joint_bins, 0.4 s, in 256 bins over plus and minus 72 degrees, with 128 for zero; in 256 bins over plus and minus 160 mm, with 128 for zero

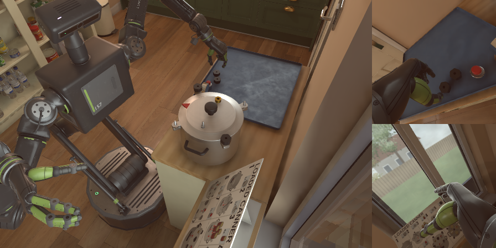R joints 48 56 13 120 59 -78 88, 475 -340 413, 69 68 -25, 72 -66 20, 96, tips 15 -12 123, 21 106 124, 4 106 125, -13 107 122, -28 104 102. L joints 39 132 -67 123 95 -22 19, 273 536 75, 0 2 -100, -96 -26 -1, 29, tips 15 -16 124, 15 -77 125, 6 -44 74, -10 -40 66, -21 -39 60. Torso joints 299. Base. Camera 815 -396 898, -41 50 -77, 80 60 -4

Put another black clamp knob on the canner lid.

128 128 128 128 128 128 128 255 128 128 128 128 128 128 128 128 128 128 128 128 128 128 128 130 126 132 137 82 109 198 77 128 128 128 128 128 128 128 128 128 128 128 128 128 128 128 129 128 128 128
